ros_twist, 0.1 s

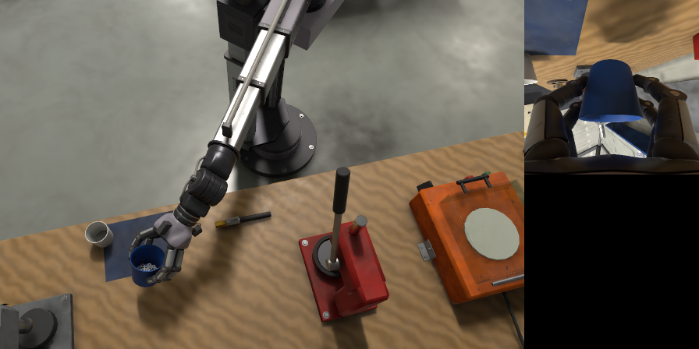R 178 -1006 116, -17 -87 -47, 95 -28 17, 59, tips 19 -39 146, 18 36 147, -18 37 146, -18 -38 146. Camera 498 -1049 1069, -20 38 -90, 85 52 3

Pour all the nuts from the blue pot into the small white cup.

twist: {linear: {x: -0.117, y: -0.037, z: 0.046}, angular: {x: -0.25, y: -0.38, z: -0.58}}
gripper: {position: 0.044}
thumb: {thumb_x: 0.000, thumb_y: 0.000, thumb_z: 0.000}
index: {index_x: 0.000, index_y: 0.000, index_z: 0.000}
middle: {middle_x: 0.000, middle_y: 0.000, middle_z: 0.000}
ring: {ring_x: 0.000, ring_y: 0.000, ring_z: 0.000}
